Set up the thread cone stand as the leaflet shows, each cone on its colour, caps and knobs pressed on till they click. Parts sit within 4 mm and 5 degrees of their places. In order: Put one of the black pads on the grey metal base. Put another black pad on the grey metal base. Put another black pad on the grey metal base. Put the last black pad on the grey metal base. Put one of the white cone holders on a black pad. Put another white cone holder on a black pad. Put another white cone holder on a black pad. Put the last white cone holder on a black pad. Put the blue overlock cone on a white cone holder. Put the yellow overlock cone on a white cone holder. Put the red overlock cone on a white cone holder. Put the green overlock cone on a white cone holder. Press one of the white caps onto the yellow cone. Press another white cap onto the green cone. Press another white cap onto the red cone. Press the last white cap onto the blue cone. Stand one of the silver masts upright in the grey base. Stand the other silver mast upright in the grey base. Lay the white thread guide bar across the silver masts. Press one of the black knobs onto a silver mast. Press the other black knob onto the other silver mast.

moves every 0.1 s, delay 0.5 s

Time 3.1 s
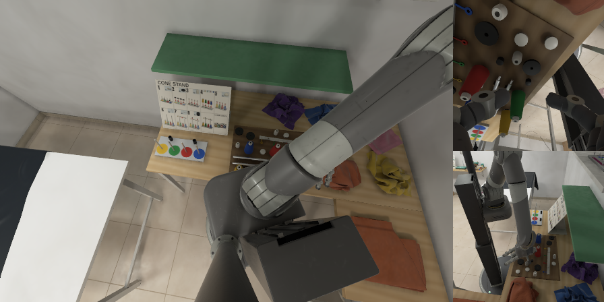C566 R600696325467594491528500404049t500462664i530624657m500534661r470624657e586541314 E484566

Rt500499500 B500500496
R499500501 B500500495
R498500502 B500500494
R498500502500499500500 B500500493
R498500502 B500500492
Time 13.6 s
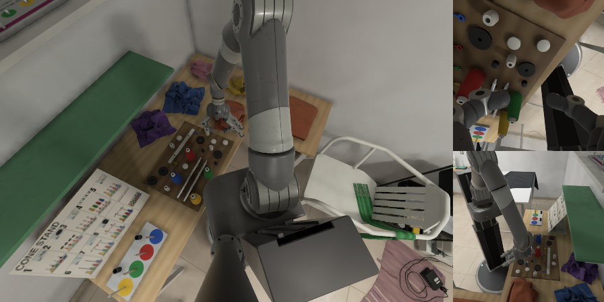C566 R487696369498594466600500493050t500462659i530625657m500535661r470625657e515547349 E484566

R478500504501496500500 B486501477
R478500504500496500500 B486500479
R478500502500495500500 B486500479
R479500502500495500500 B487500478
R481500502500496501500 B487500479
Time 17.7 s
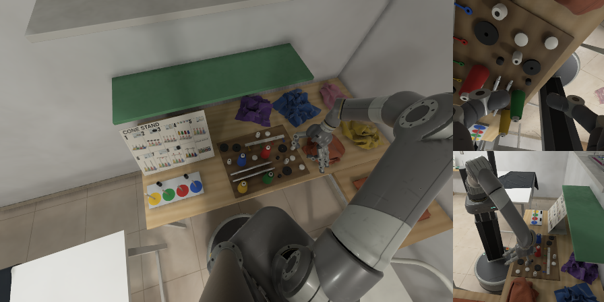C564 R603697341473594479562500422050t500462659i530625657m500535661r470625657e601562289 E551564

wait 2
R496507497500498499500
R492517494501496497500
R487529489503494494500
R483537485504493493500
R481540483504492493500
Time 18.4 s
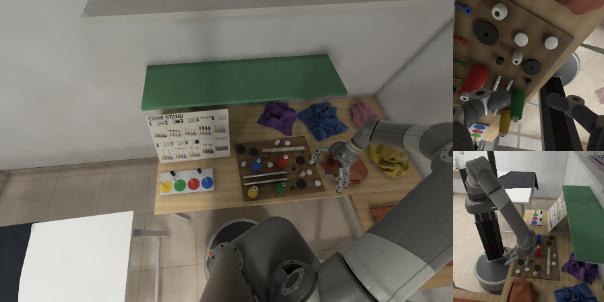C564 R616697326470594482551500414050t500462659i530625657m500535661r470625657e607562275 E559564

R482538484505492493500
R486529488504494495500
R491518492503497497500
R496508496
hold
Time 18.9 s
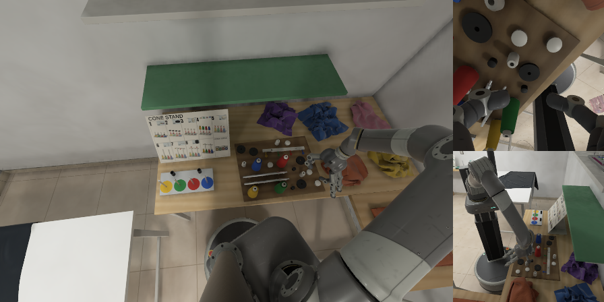C564 R611709321478596484558499419050t500462659i530625657m500535661r470625657e605563277 E559564

hold
hold
R501514500e504511504
R501526500500499500500e507522508
R501527500e505522508
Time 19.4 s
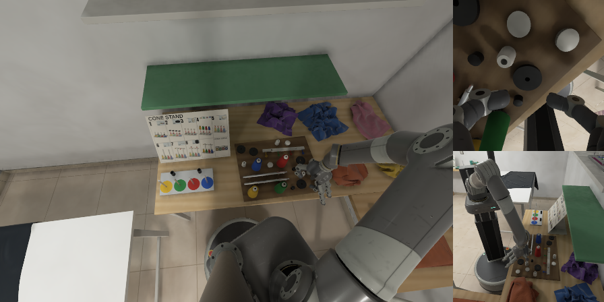C564 R605723316487598488565499424050t500462659i530625657m500535661r470625657e603566282 E559564

R500520500e502515506
R499510500e501508503
R500503500e500502501
hold
Rt500505499m500496499
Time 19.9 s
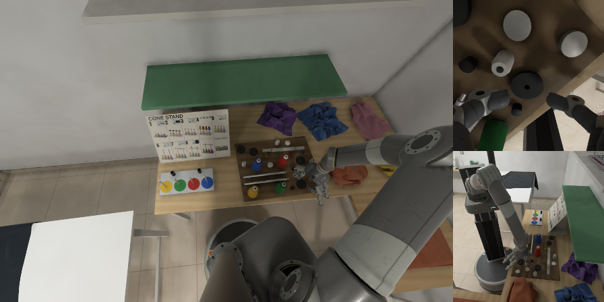C564 R605730316487598488566499425050t500462659i530625657m500535661r470625657e604571284 E559564

Rm500495499
Rt500505499
Rm500495499
Rt500500499i500499501m500495498r500499501
Rt500504498i500495505m500488495r500495505
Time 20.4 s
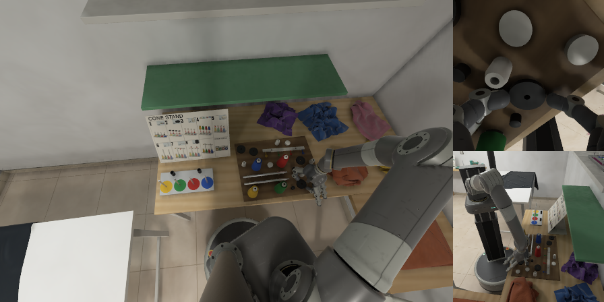C564 R605734316487598488566499425050t500462659i530625657m500535661r470625657e605576286 E559564

Rt500509496i500493506m500482492r500493506
Rt500511496i500492506m500482492r500492506
Rt500512495i500490508m500482493r500490508
Ri500493505r500493505
Ri500496503r500496503
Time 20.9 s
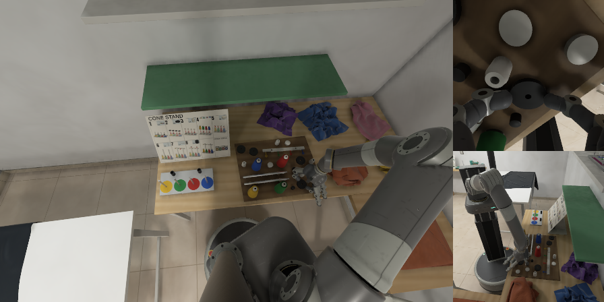C564 R605734316487598488566499425043t500465658i530625657m500531660r470625657e605576286 E559564

hold
Ri500498501r500498501
R500499500
R500495500
R499489500i500497502m500482492r500497502
R497478503500497500500i500495503r500495503
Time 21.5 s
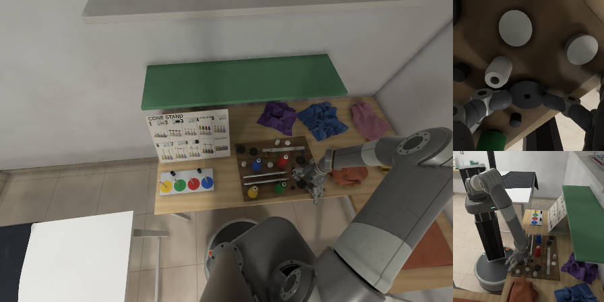C564 R605734316487598488566499425042t500465658i530610669m500530660r470610669e605576286 E559564

R493466507499494500500
R486456514499488501500i500498501r500498501e485470494
R478452519498481501500i500499501r500499501e481470495
R469454520498477501500
R461461519497476501500
R452473514497476501500i500503498r500503498
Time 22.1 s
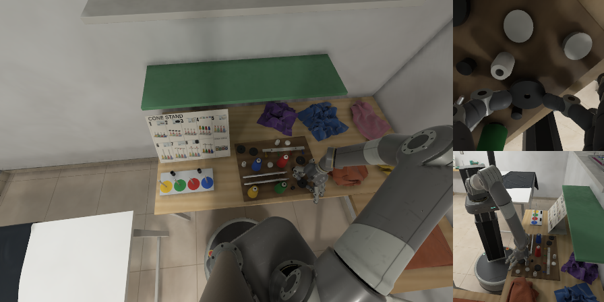C564 R604729316488598488567499426041t500465658i530606672m500529660r470606672e603571284 E559564

R445483509497475501500
R442490504497475501500
R440494502497476501500e471497513
R439496499497476501500i500499500r500499500e471500513
R440497499498476501500e468500512
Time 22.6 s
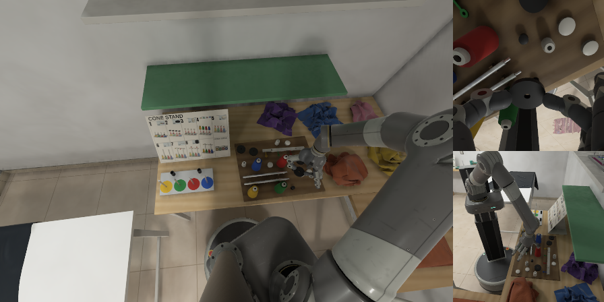C564 R591705325492598481589498454041t500465658i530603673m500529660r470603673e591555283 E559564

R439497498498476501500e465500511
R439497497498476500500t500512494i500496502r500496502e464502511
R439497497499476500500i500495503r500495503e464503510
R440497497499477501500e464504509
R440497496499477501500i500496502r500496502e463505507
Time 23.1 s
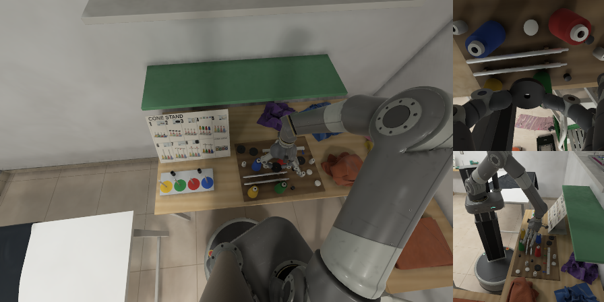C564 R559699327501597475600498500041t500465658i530606671m500529660r470606671e574552289 E559564

R440498495500476501500e463506506
R439498495501476501500e462506504
R440498494501476501500i500498500r500498500e462507503
R440497493501476501500e462508501
R440497493501476501500i500497501r500497501e463509500
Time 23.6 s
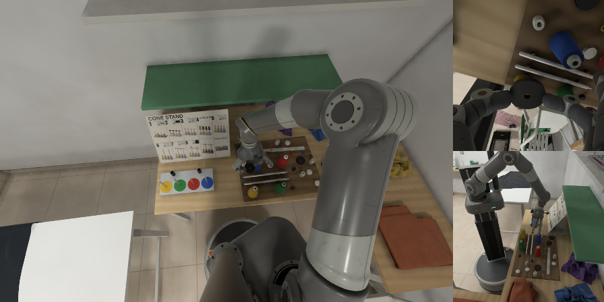C564 R525697326513596475589500545042t500465658i530601674m500530660r470601674e554553295 E559564

R440498492501476502500
R440498492501476502500
R441499491501477502500
R441499491501477502500
R441499490500476502500
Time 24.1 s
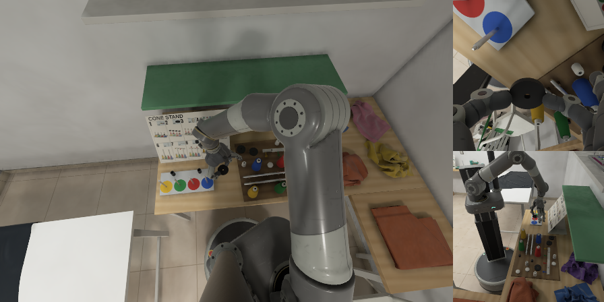C564 R492696323522596484559500581041t500465658i530597675m500530660r470597675e532557297 E559564

R441499490500476503500
R442501489501476503500e468518492
R443502489501476503500
R446504489501478503500
R451506490500480503500
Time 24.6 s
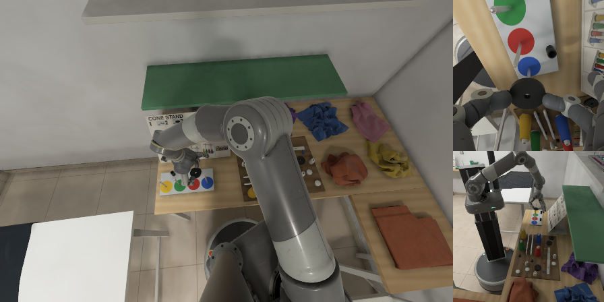C564 R458696319523597496517500599041t500465658i530595676m500530660r470595676e511563295 E559564

R465507492500485503500
R479505496501491502500
R491502498501496502500
R497500499500499501500
R500500500
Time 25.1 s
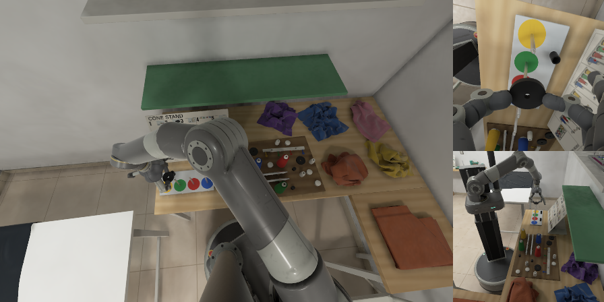C564 R426696313519598506472500596041t500465658i530595676m500530660r470595676e493573289 E559564

hold
hold
hold
R501499500
hold
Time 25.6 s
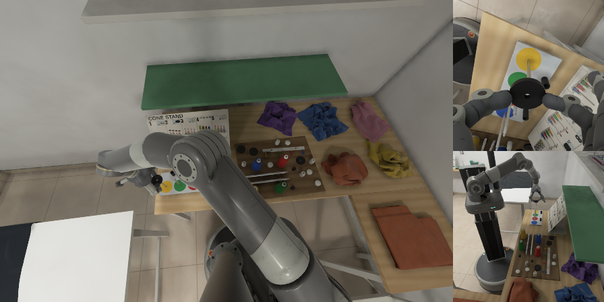C564 R415698311515598509456499590041t500465658i530595676m500530660r470595676e486578287 E559564

hold
hold
R501504501
R502509502499500501500
R501511502
R500510501
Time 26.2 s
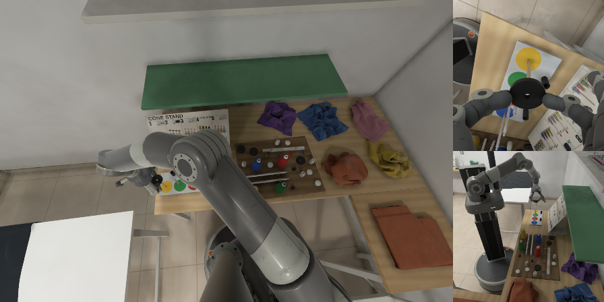C564 R415698311515598509456499590041t500465658i530595676m500530660r470595676e486578287 E559564

R500512500
R500516499
R500527500
R500539500e495527504
R501544499e494532504
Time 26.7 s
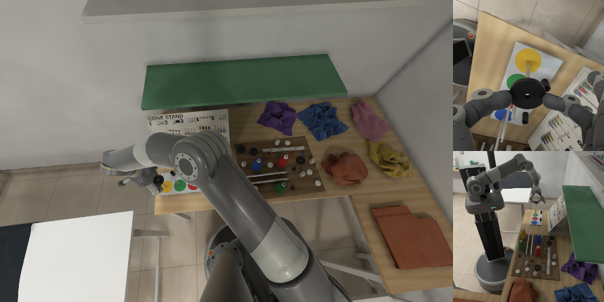C564 R415702311514599508456499590041t500465658i530595676m500530660r470595676e486580288 E559564

R500540500
R500529500
R500518500
R500508500
hold
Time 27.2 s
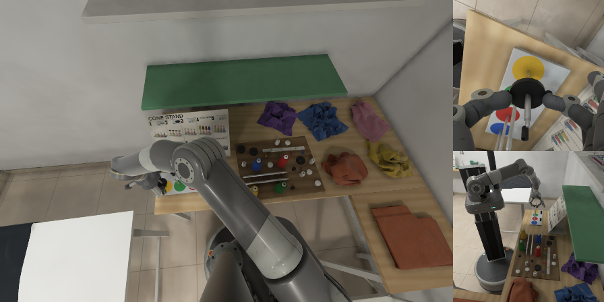C564 R415717311515599507457500590041t500465658i530595676m500530660r470595676e484589289 E559564

hold
hold
hold
Rt500506498m500491497
Rt500499500m500499500
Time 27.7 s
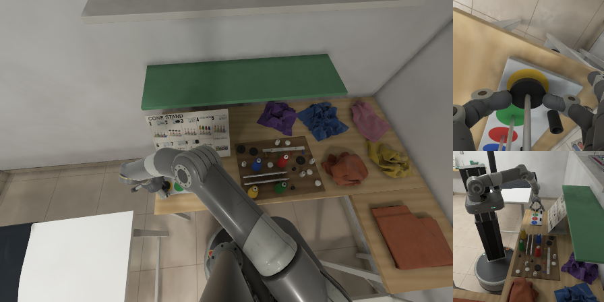C564 R415729311515599508457499590041t500465658i530595676m500530660r470595676e481600289 E559564

Rt500498500m500501500
Rt500497500m500503500
Rt500496501m500505500
Rt500496503i500514492m500506503r500514492
Ri500517491r500517491
Rt500499502i500517490r500517490
R501493500500499500500i500515490r500515490
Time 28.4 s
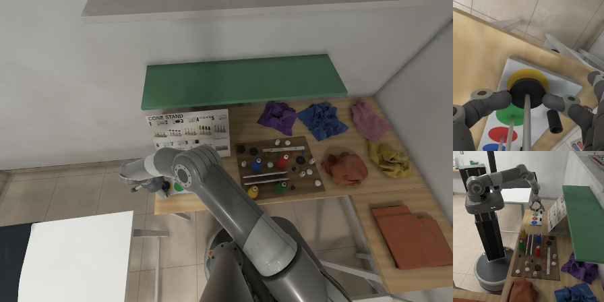C564 R415729311514599508457499590042t500465658i530595676m500530660r470595676e481599289 E559564

R502482501500498500500t500501500i500514490r500514490
R504468504499495501500
R507456509497490501500i500507495r500507495
R510452515495486501500t500501498m500499498r500503497
R513455519495483501500e527474512
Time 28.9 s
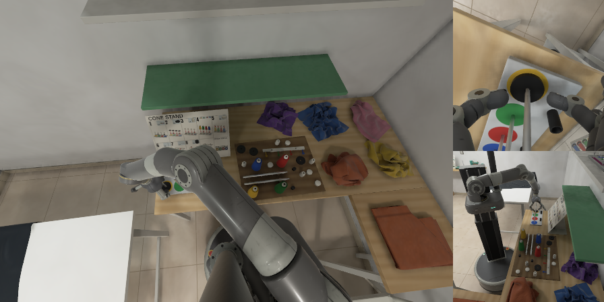C564 R415728311514599508456499590053t500460661i530611667m500536663r470611667e481599289 E559564

R515465520496482501500t500501499r500501499
R518477520496483501500i500501499
R525489521496482502500r500503497
R535499524496479502500r500503497
R544505527497477502500
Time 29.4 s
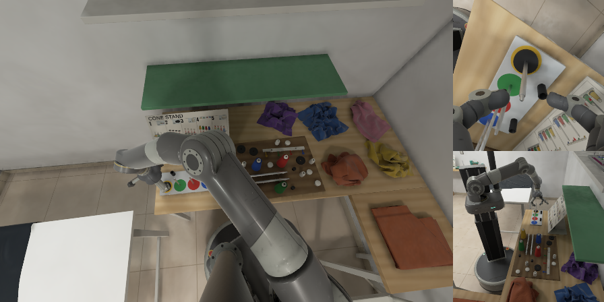C564 R419708316511599506441502580051t500462660i530624658m500535662r470623658e489585292 E559564

R549510527497475502500i500502498r500504496
R552513526497473502500e546505518
R553514526497473502500
R554513525497474501500r500503497
R555513524498474501500
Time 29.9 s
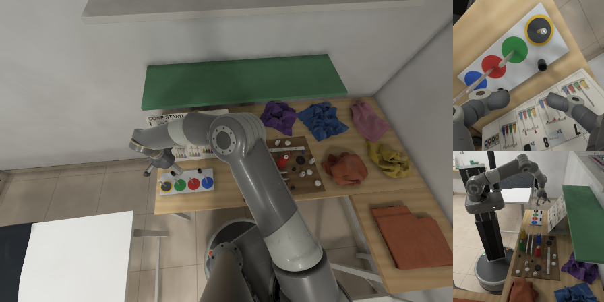C564 R433700329506600502415504552050t500462659i530623658m500535661r470622660e505578299 E559564

R555514523498474501500
R555514523498474500500
R555513523499474500500r500503497e537511504
R555513522500474500500e539511502
R556514522500473501500
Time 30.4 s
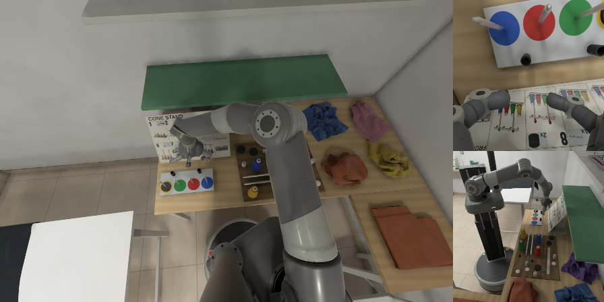C564 R462707343502600499400502503050t500462659i530623659m500535661r470621660e529579307 E559564

R555514523501473501500r500503497
R552515522501474501500
R548514522501475501500
R540511519502480501500r500503497
R528508513502486500500
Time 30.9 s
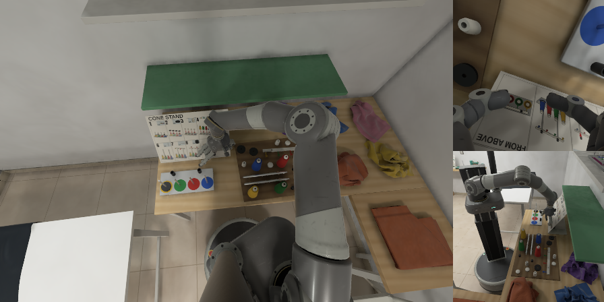C564 R493715356502600497411500454050t500462659i530623659m500535661r470620661e551584310 E559564

R515504507501492500500r500503497
R505502502r500503497
hold
hold
R500499500
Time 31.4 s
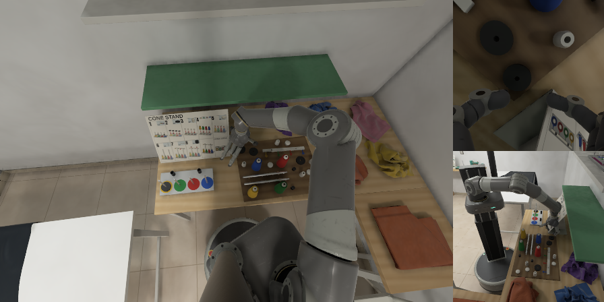C564 R518722368500600500440500420050t500462659i530623659m500535661r470618663e568591309 E559564

R500507501r500506495
R501520503
R501526504
R500523502r500505496e499521503
R500515500r500505496e500512501
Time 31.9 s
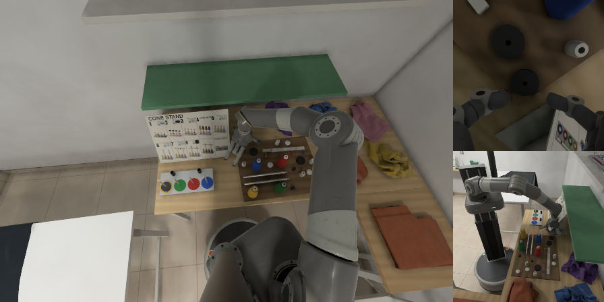C564 R521723369500600500444500417050t500462659i530623659m500535661r470616665e570592309 E559564

Rr500505496e499505501
Rr500504496
Rt500504498i500502498m500496499r500503497
Rt500505498m500495499
R500500499500499500500
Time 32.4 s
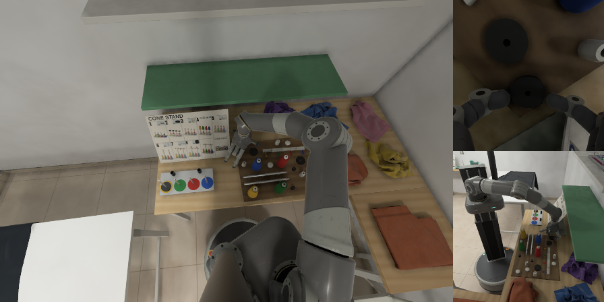C564 R521733370500600500444500417050t500462659i530623659m500535661r470619662e569600310 E559564

Rm500494500
Ri500501499m500492497r500498502
Rt500507498i500498502m500485494r500493506
Rt500511496i500494505m500479490
Rt500512496i500492506m500480491r500492506
